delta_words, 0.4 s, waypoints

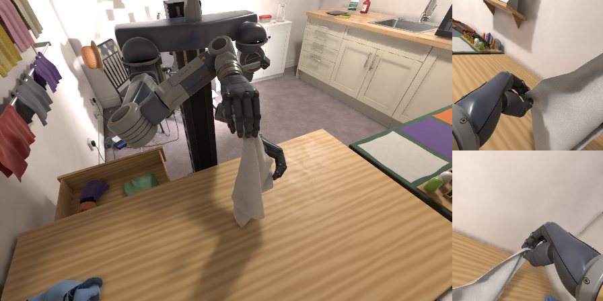R 49 294 387, 13 82 -55, 19 -57 -80, 0, tips 15 42 123, 21 55 125, 4 54 124, -12 50 121, -27 52 109. L 130 513 444, -9 46 -89, -98 11 16, 0, tips 16 -43 121, 21 -57 124, 4 -59 124, -13 -56 122, -27 -58 110. Base. Camera 1449, -2 67 74, 100 3 0

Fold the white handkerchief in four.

R right 2 down 4 away 15 tipaway 1 ccw 5t501507498i500494498m500500500r500500500l500500500 L right 36 up 11 away 22 tipaway 3 cw 17 tipright 2t500498500i500502499r500500500l500499500 B500500500
